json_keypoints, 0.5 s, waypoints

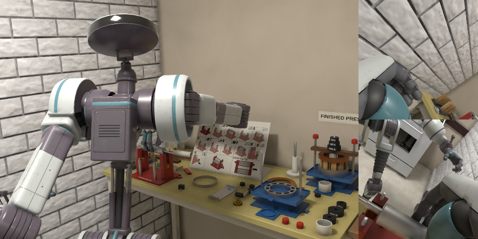R 577 51 164, 1 1 -100, -86 52 -1, 29, tips 22 37 152, 34 86 154, 9 86 154. L 166 426 82, 67 -74 -4, -74 -67 -3, 60, tips 21 -18 153, 30 -98 155, 6 -98 155. Base. Camera -1129 -432 675, 96 19 -20, 19 -98 -5
{"right": {"points": [575.0, 49.7, 283.6, 597.7, 38.3, 163.8, 555.9, 63.5, 163.4], "thumb": [21.8, 36.6, 152.5], "index": [34.1, 85.5, 154.3], "middle": [8.6, 86.0, 154.0]}, "left": {"points": [85.5, 515.1, 87.6, 136.3, 399.5, 81.1, 195.5, 452.9, 83.6], "thumb": [21.5, -17.9, 153.4], "index": [29.7, -98.3, 154.8], "middle": [5.9, -98.0, 154.5]}, "base": [0.0, 0.0, 0.000]}

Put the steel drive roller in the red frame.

{"right": {"points": [574.9, 50.3, 243.5, 591.4, 42.8, 123.7, 562.4, 60.3, 123.4], "thumb": [27.6, 78.6, 133.4], "index": [30.5, 62.2, 146.6], "middle": [8.0, 64.6, 145.3]}, "left": {"points": [85.3, 515.3, 87.5, 136.1, 399.7, 81.0, 195.3, 453.2, 83.6], "thumb": [21.5, -18.2, 153.4], "index": [29.7, -98.5, 154.8], "middle": [5.9, -97.9, 154.5]}, "base": [0.1, 0.0, 0.000]}
